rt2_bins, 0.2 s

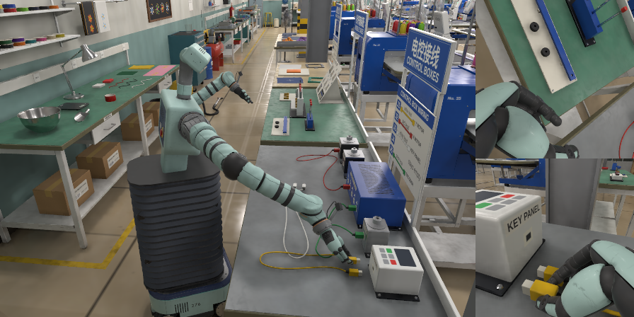R 444 -803 27, 61 -29 -73, -43 -90 0, 3, tips 13 29 104, 13 51 105, 5 37 55. L 498 398 226, 27 -93 -25, -51 -36 78, 16, tips 13 -19 104, 13 -60 105, 5 -37 62. Base. Camera -132 -1586 815, 24 87 -42, 96 -28 -3

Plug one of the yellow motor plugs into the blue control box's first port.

0 116 138 154 131 126 128 255 128 128 128 128 128 128 128 128 127 128 128 128 128 128 128 203 128 128 128 128 128 128 128 128 128 128 128 128
